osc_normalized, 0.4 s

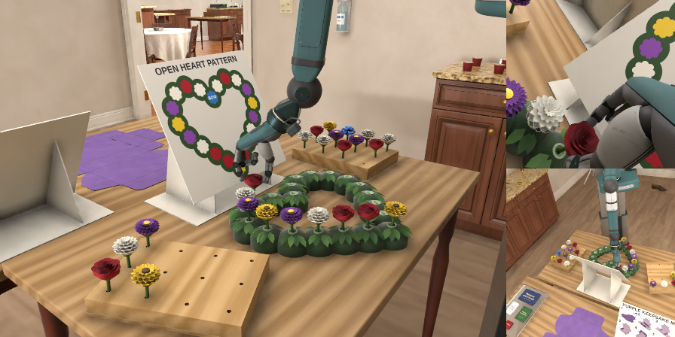R 584 -63 101, 0 0 -100, 99 -14 0, 26, tips 15 17 124, 15 72 126, 7 44 66. Camera 490 875 506, 9 -92 -38, -100 -9 -1

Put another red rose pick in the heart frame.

[0.001, 0.002, -0.074, 0.000, 0.000, 0.000, 0.76, 0.007, -0.022, 0.003, -0.003, 0.018, 0.008, 0.000, 0.006, -0.006]
